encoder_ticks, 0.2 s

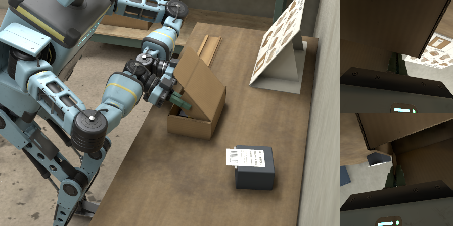R joints 104 33 -87 126 7 -96 93, 566 -112 120, 92 -4 -38, 7 99 7, 4. L joints 106 26 -104 122 -16 -103 105, 557 87 109, 99 8 -7, -8 99 -7, 3. Torso joints 345. Base. Camera 915 -1448 1119, -24 77 -60, 96 29 0
3230,2429,1062,3485,2124,961,3103,4,3258,2346,862,3438,1865,876,3245,3,345,0,0,2048

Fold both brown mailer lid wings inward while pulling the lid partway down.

3232,2427,1064,3485,2128,964,3099,17,3259,2343,856,3436,1865,879,3239,4,345,0,0,2048
